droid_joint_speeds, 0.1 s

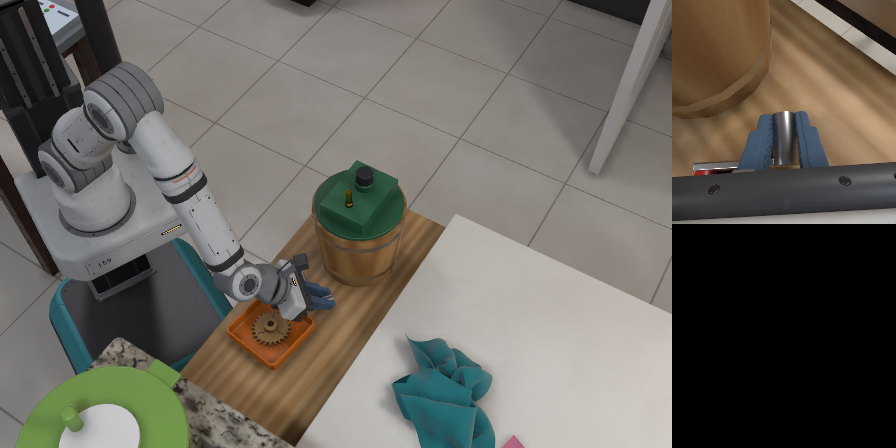R joints -18 35 121 96 37 35, 525 290 19, 18 69 -70, 97 -25 0, 20. Torso joints 380. Camera 1208 -97 1306, -51 31 -80, 55 84 -2

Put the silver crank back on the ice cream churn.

[-0.02, -0.29, 0.05, -0.29, -0.03, 0.38, 1.00, 0.001]
